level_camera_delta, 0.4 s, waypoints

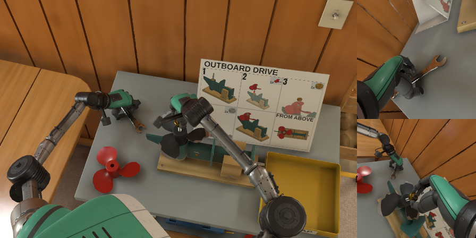R -2 1150 692, 0 100 0, -32 0 95, 20, tips 15 27 124, 23 63 125, 6 61 125, -10 43 56, -22 42 51. L -196 1416 882, 13 99 7, -85 14 -50, 15, tips 18 -26 106, 17 -68 108, 7 -43 74, -10 -40 66, -22 -39 60. Base. Camera 1417, 0 86 52, 100 1 0

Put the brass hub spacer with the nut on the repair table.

R510500358500518500485t502517495i499491497m500493497r500500500l500500500 L500500500500500500500t500500500i501500500m500500500r500500500l500499499 B500500500
